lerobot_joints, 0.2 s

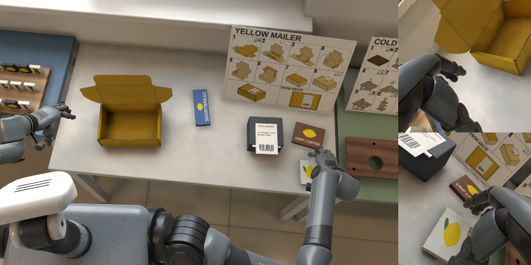R joints -38 66 19 92 89 -38 -25, 349 -647 49, 0 1 -100, 100 -3 0, 96, tips 16 -13 122, 29 106 123, 6 107 124, -18 107 121. L joints 38 97 -74 137 33 -30 55, 451 231 127, -2 0 -100, -89 46 1, 96, tips 17 13 122, 29 -106 123, 6 -107 125, -18 -107 121. Torso joints 627. Base. Camera -20 -242 1298, 37 0 -93, 2 -100 1
{"right_j1.pos": -38.1, "right_j2.pos": 66.5, "right_j3.pos": 19.1, "right_j4.pos": 92.3, "right_j5.pos": 88.9, "right_j6.pos": -38.2, "right_j7.pos": -25.1, "right_grip.pos": 100, "right_thumb_x.pos": 16.5, "right_thumb_y.pos": -13.4, "right_thumb_z.pos": 121.6, "right_index_x.pos": 29.1, "right_index_y.pos": 106.4, "right_index_z.pos": 123.3, "right_middle_x.pos": 5.6, "right_middle_y.pos": 106.9, "right_middle_z.pos": 124.4, "right_ring_x.pos": -18.0, "right_ring_y.pos": 106.9, "right_ring_z.pos": 120.9, "left_j1.pos": 38.2, "left_j2.pos": 96.6, "left_j3.pos": -74.3, "left_j4.pos": 136.7, "left_j5.pos": 32.6, "left_j6.pos": -30.3, "left_j7.pos": 55.1, "left_grip.pos": 100, "left_thumb_x.pos": 17.1, "left_thumb_y.pos": 12.9, "left_thumb_z.pos": 121.9, "left_index_x.pos": 29.1, "left_index_y.pos": -106.1, "left_index_z.pos": 123.4, "left_middle_x.pos": 5.6, "left_middle_y.pos": -107.0, "left_middle_z.pos": 124.5, "left_ring_x.pos": -18.0, "left_ring_y.pos": -107.3, "left_ring_z.pos": 120.8, "t1.pos": 627.4, "forward.pos": 0.0, "left.pos": 0.0, "turn_left.pos": 0.0}

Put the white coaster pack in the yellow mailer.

{"right_j1.pos": -35.3, "right_j2.pos": 64.8, "right_j3.pos": 15.4, "right_j4.pos": 90.4, "right_j5.pos": 87.2, "right_j6.pos": -36.1, "right_j7.pos": -26.1, "right_grip.pos": 100, "right_thumb_x.pos": 16.6, "right_thumb_y.pos": -13.3, "right_thumb_z.pos": 121.6, "right_index_x.pos": 28.9, "right_index_y.pos": 106.0, "right_index_z.pos": 123.6, "right_middle_x.pos": 5.6, "right_middle_y.pos": 106.4, "right_middle_z.pos": 124.3, "right_ring_x.pos": -18.2, "right_ring_y.pos": 107.2, "right_ring_z.pos": 120.6, "left_j1.pos": 38.1, "left_j2.pos": 96.7, "left_j3.pos": -74.3, "left_j4.pos": 136.8, "left_j5.pos": 32.5, "left_j6.pos": -30.2, "left_j7.pos": 55.2, "left_grip.pos": 100, "left_thumb_x.pos": 17.4, "left_thumb_y.pos": 12.4, "left_thumb_z.pos": 121.9, "left_index_x.pos": 29.0, "left_index_y.pos": -106.1, "left_index_z.pos": 123.7, "left_middle_x.pos": 5.6, "left_middle_y.pos": -107.2, "left_middle_z.pos": 124.5, "left_ring_x.pos": -18.1, "left_ring_y.pos": -106.5, "left_ring_z.pos": 120.7, "t1.pos": 627.5, "forward.pos": 0.0, "left.pos": 0.0, "turn_left.pos": 0.0}
